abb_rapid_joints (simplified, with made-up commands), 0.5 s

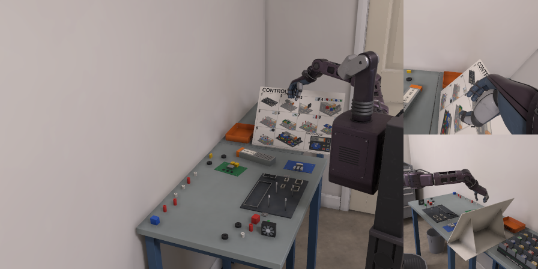R joints 113 70 -110 61 107 -55 12, 560 -489 262, 11 31 -94, 94 -34 0, 29, tips 13 18 104, 18 61 105, 3 60 105, -10 61 102, -23 63 91. Torso joints 651. Base. Camera -423 1304 992, 60 -69 -41, -77 -64 -5
MoveAbsJ [112.6,70.2,-110.0,60.8,107.2,-55.0,12.4], v10, fine, tool0;
g_MoveTo 29.5;
Set_thumb [12.7,18.4,104.3];
Set_index [17.7,60.5,105.0];
Set_middle [3.0,60.4,104.7];
Set_ring [-10.0,60.6,102.3];
Set_little [-22.8,62.8,91.3];
Set_torso [650.9];
Set_base [0.0,0.0,0.0];

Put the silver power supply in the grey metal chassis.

MoveAbsJ [105.7,68.3,-109.7,69.3,114.9,-53.9,-24.9], v200, fine, tool0;
g_MoveTo 29.4;
Set_thumb [13.4,17.6,104.1];
Set_middle [3.1,60.5,104.7];
Set_ring [-10.0,60.7,102.4];
Set_little [-22.7,62.8,91.2];
